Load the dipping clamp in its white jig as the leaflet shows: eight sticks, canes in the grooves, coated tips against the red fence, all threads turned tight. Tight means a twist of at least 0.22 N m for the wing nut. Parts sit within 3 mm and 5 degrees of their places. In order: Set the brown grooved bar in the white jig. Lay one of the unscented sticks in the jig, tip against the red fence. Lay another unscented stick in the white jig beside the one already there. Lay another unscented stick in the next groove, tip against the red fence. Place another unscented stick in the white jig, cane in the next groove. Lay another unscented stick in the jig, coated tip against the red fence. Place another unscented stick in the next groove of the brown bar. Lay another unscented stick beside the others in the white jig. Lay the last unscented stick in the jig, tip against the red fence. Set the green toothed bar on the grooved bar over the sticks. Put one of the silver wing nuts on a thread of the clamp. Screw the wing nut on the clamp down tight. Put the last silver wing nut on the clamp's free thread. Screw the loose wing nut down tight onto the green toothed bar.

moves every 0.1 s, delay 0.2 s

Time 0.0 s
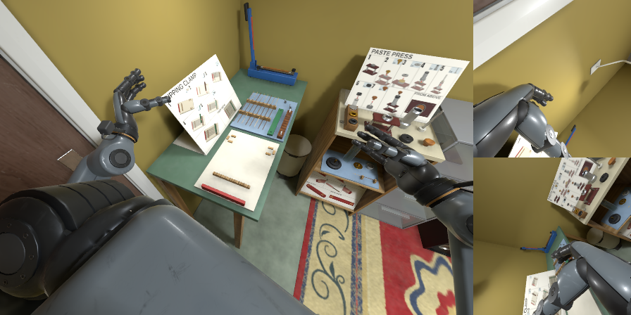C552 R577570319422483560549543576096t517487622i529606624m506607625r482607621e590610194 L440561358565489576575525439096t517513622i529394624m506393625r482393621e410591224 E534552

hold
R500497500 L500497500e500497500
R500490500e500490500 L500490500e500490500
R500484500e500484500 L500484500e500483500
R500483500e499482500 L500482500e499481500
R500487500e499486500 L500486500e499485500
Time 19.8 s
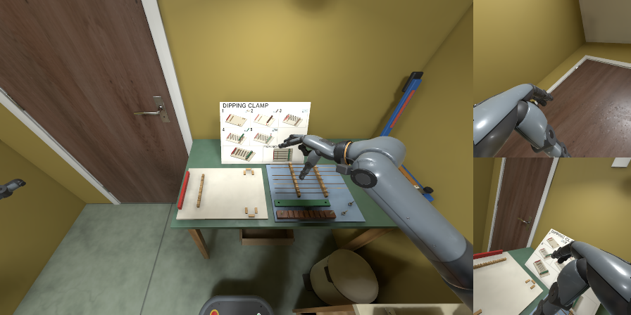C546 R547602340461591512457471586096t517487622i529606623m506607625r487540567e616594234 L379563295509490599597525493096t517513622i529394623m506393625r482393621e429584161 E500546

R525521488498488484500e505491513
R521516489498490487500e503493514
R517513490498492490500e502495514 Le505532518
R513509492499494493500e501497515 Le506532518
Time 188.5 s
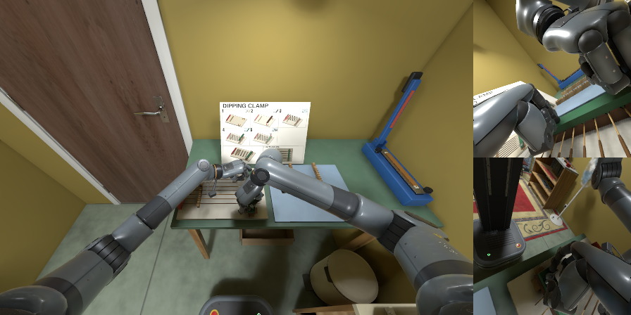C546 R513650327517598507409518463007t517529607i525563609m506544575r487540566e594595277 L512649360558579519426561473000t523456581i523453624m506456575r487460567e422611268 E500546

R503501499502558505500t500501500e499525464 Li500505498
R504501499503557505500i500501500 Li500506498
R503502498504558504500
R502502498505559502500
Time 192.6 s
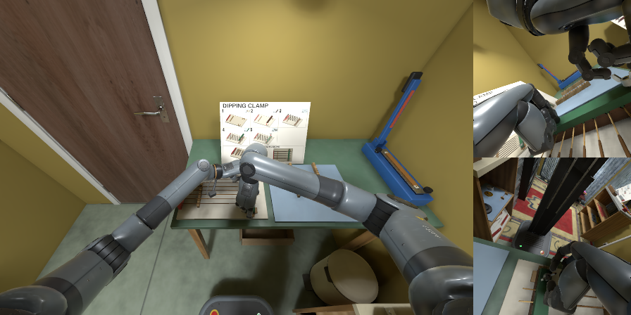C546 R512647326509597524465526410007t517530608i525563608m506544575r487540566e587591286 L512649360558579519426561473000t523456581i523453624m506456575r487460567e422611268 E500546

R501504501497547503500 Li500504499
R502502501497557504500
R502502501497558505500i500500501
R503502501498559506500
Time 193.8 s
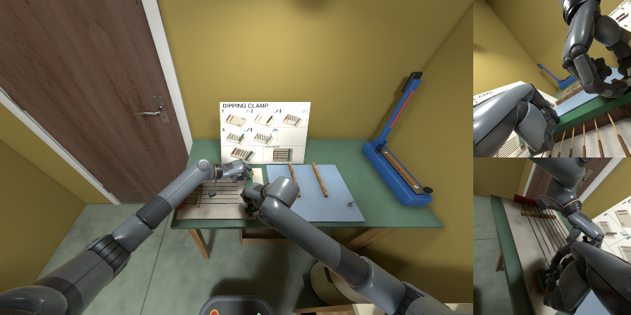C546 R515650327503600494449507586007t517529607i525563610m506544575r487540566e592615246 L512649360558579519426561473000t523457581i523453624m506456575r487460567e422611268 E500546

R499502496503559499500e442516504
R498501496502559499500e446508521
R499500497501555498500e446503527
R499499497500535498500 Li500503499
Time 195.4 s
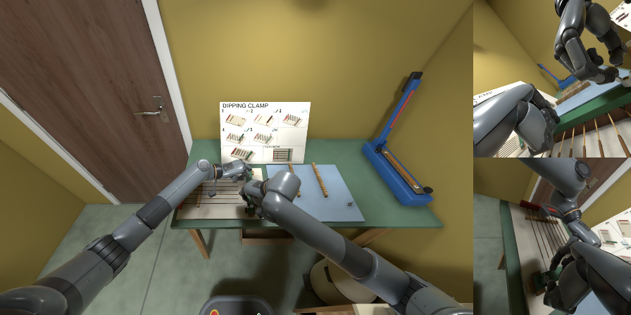C546 R514645327508600495427509567007t517530608i525563609m506544575r487540566e594612250 L512649360558579519426561473000t523456581i523453624m506456575r487460567e422611268 E500546

R498500499498447496500e490477548
R497500498500447496500
R497500497500446496500
R498500498501446495500 Li500505498
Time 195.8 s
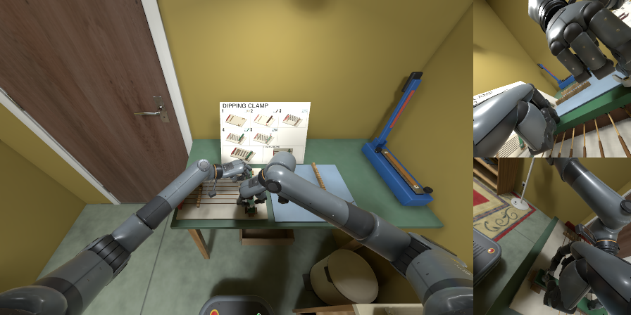C546 R514645327516599502401516496007t517530608i525563609m506544575r487540566e598600266 L512649360558579519426561473000t523456581i523453624m506456575r487460567e422611268 E500546

R498500498502447495500
R499500497503447496500
R499500497503451497500 Li500506498
R500500498502470498500 Li500505498
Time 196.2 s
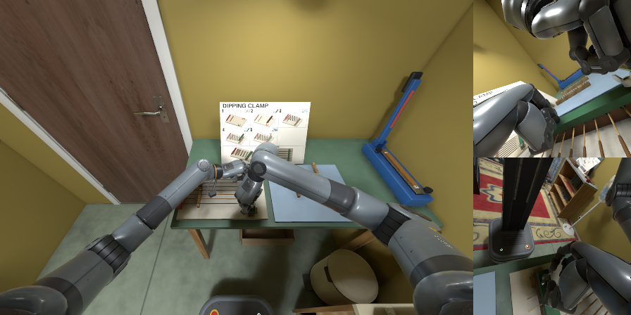C546 R513645326514597518435523427007t517530608i525563609m506544575r487540566e591593281 L512649360558579519426561473000t523456581i524453624m506456575r487460567e422611268 E500546

R500500499501489499500 Li500506498
Li500504498
hold
R500501499
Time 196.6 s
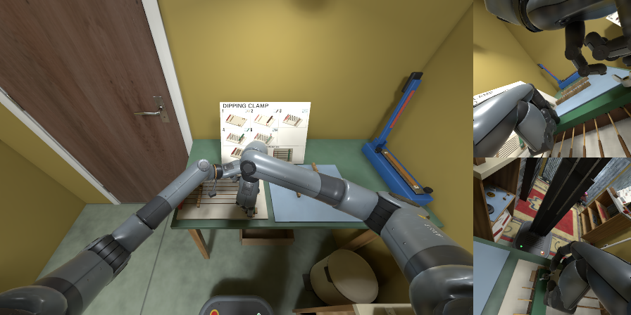C546 R513645326508597525467526409007t517530608i525563609m506544575r487540566e587590286 L512649360558579519426561473000t523456581i523453624m506456575r487460567e422611268 E500546

Li500505498
R500502499
R501507499500502500500 Li499506498
R501512499499503500500
R500513499
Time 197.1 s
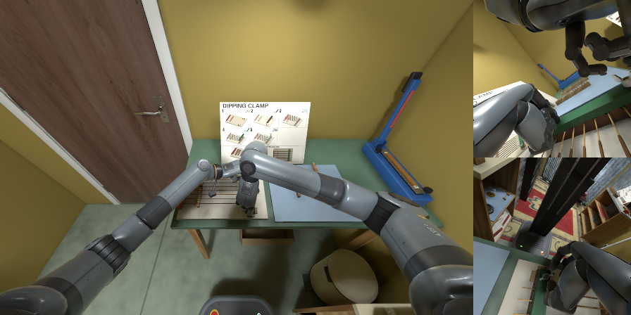C546 R513645326508596525466526410007t517530608i525563609m506544575r487540566e587590286 L512649360558579519426561473000t523456581i523453624m506456575r487460567e422611268 E500546

R500512499500504500500 Li500504498
R501508500499524501500
R502504501497547503500
R502502501496557504500
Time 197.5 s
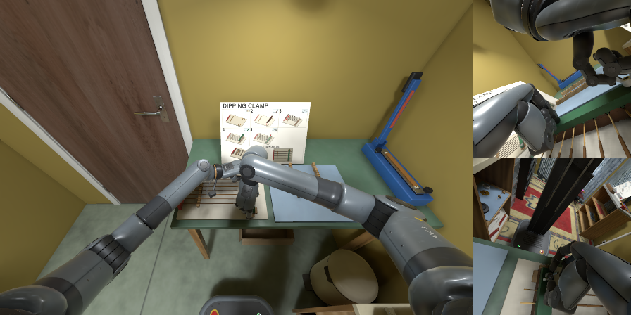C546 R513650326510597523458525413007t517530608i525563609m506544575r487540566e587591285 L512649360558579519426561473000t523457581i523453624m506456575r487460567e422611268 E500546

R502502501497558505500
R503502501499559506500
R503501500500559506500e509521466
R503501500501559505500t501500500
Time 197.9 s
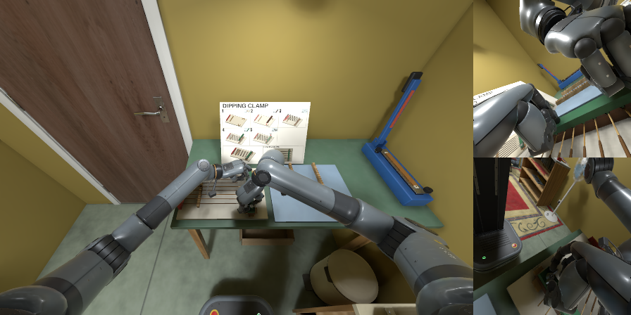C546 R513650327517598505406518472007t517530607i525563609m506544575r487540566e594597275 L512649360558579519426561473000t523457581i523454623m506456575r487460567e422611268 E500546

R503501499502558505500e492527463 Li500503499
R503501499503558504500i500499500
R502501498504560503500 Li500502499
R502502497506559502500
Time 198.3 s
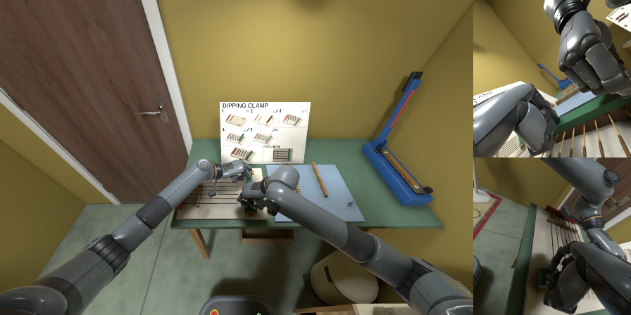C546 R514650327508599494417510555007t517530607i525563609m506544575r487540566e597607256 L512649360558579519426561473000t523457581i523453624m506456575r487460567e422611268 E500546

R501502497507559501500i500499500
R501502496505559500500 Li500502499
R500501496503559499500 Li500503499
R499501496502559498500e444508519
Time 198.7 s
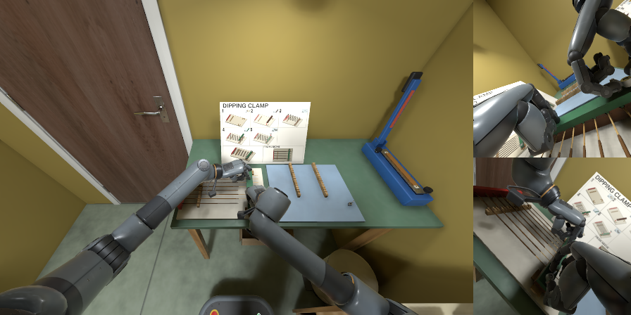C546 R515650326500600497491503600007t517530607i525563609m506544575r487540566e583620239 L512649360558579519425561473000t523457581i523453624m506456575r487460567e422611268 E500546

R498500496501555498500e448502528 Li500502499
R499498498500534498500e463499523
R499496499500509499500
R500493500500480499500 Li500501499
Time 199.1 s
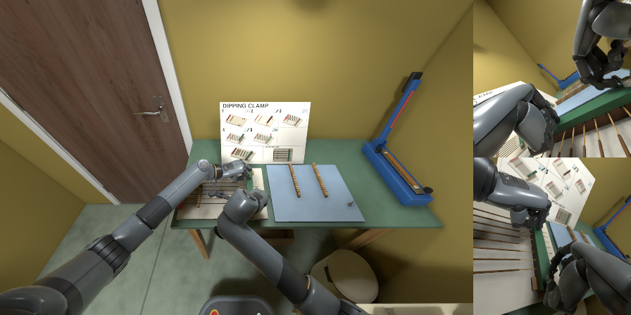C546 R515650325499600499566501575007t517530608i525563609m506544575r487540566e561625239 L512649360558579519426561473000t523457581i523453624m506456575r487460567e422611268 E500546

R501491501500458499500
R501490501500449500500e550491510
R501491501499447500500e551486515
R500495502497447500500e546482520
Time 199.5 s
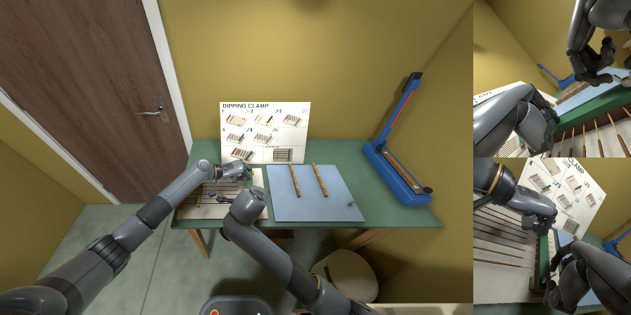C546 R515647326500600499535501594007t517530608i525562609m506544575r487540566e566624239 L512649360558579519426561473000t523457581i523453624m506456575r487460567e422611268 E500546

R499499502495447500500
R499500502495447499500i500501500
R499500501496446499500
R498500500496447498500
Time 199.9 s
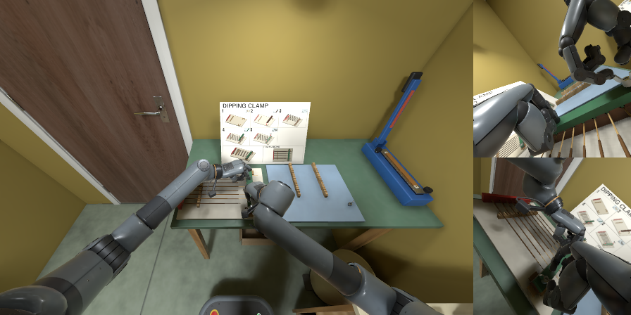C546 R515645326504600495458506591007t518530608i525562609m506544575r487540566e587617244 L512649360558579519426561473000t523457581i523453624m506456575r487460567e422611268 E500546

R498500500497447497500
R497500500498447497500
R497500499499447497500e490477548 Li500500499
R498499499499446496500
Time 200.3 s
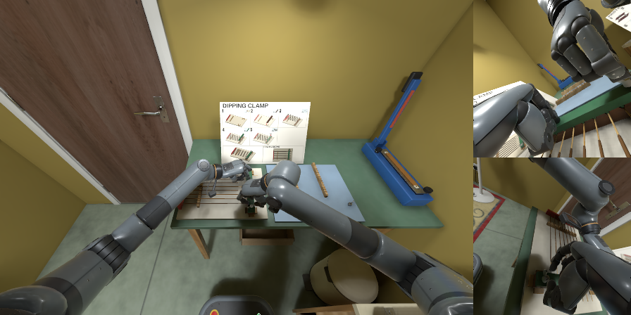C546 R514645326512599497407513534007t518530607i525563609m506544575r487540566e599605259 L512649360558579519425561473000t523457581i523453624m506456575r487460567e422611268 E500546

R498499498500446495500
R498499498501447495500 Li500499500
R498500497502447496500
R498500497503447496500 Li500498500
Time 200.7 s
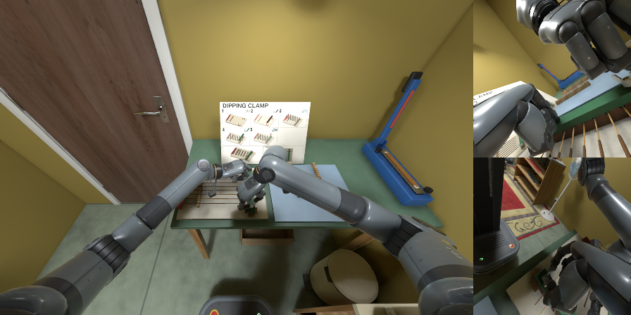C546 R513645327517598509411519458007t518530607i525563609m506544575r487540566e596596275 L512649360558579519426561473000t523457581i523453624m506456575r487460567e422611268 E500546

R500501497503451497500
R500501498502470498500 Li500498500
R500500499500489499500 Li500498500
L500504499i500498500
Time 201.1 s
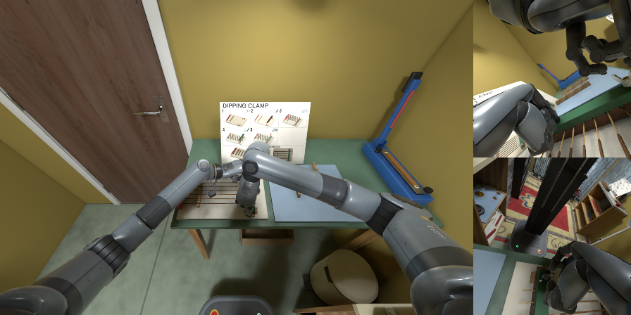C546 R513645326509597524463526411007t518530607i525563609m506544575r487540566e589590285 L512649360558579519426561473000t523457581i524452624m506456575r487460567e422611268 E500546

R501501499 Li500497500
hold
hold
R501507499500503500500
R501512500500504500500 Li500497501
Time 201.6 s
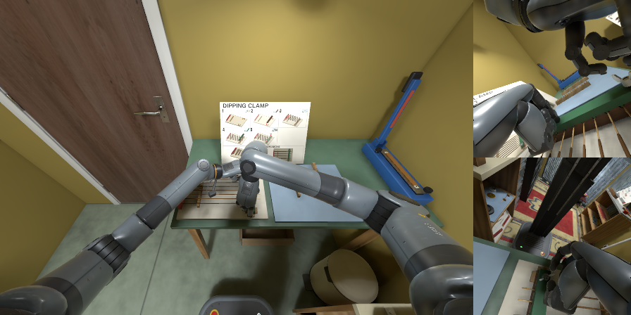C546 R513645326508597524467525409007t518530607i525563609m506544575r487540566e587589287 L512649360558579519425561473000t523457581i524452624m506456575r487460567e422611268 E500546

R501514500500503500500
R500512500500505500500 Li500497500
R500508500499525502500 Li500498500
R501504501497546503500
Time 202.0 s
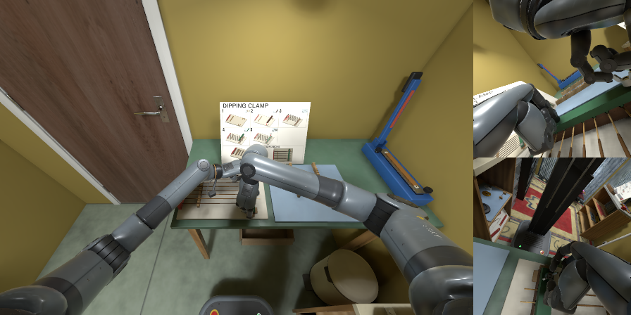C546 R513649326510597523463525411007t518530607i525563609m506544575r487540566e587590286 L512649360558579519425561473000t523456581i524451625m506456575r487460567e422611268 E500546

R503502501497556504500 Li500498500
R503501501498558505500 Li500499500
R503501501499558506500i500499500
R503502501499559506500e508521466 Li500498500
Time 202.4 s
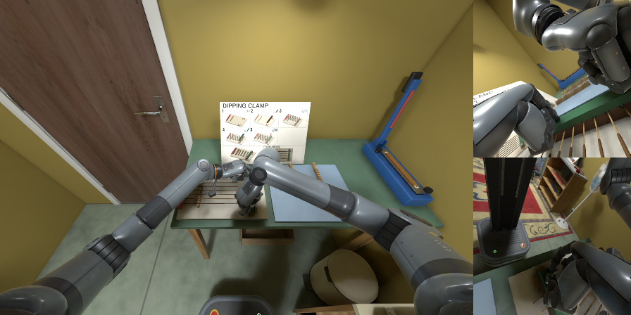C546 R513650327517598510414520453007t517530607i525564609m506544575r487540566e592595278 L512649360558579519425561473000t523456581i524451624m506456575r487460567e422611268 E500546

R504502500501559506500 Li500498500
R504501499502559505500e493527462 Li500498500
R503501498503558504500i500499499e481531463 Li500498500
R502502498504558503500
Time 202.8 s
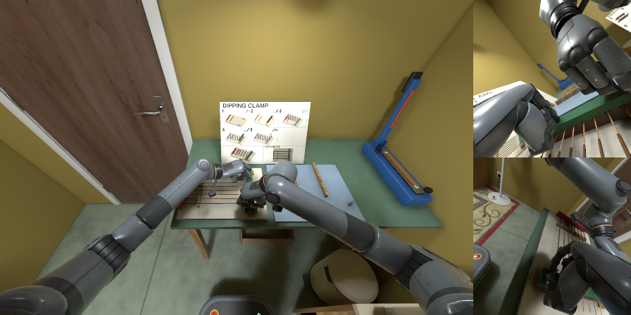C546 R514650327511599496408512537007t517530607i525563609m506544575r487540566e598604261 L512649360558579519425561473000t523456581i524451624m506456575r487460567e422611268 E500546

R502502498506559502500
R501501497506559501500 Li500497500
R501501496505558499500 Li500497500
R500502496504559499500 Li500497500
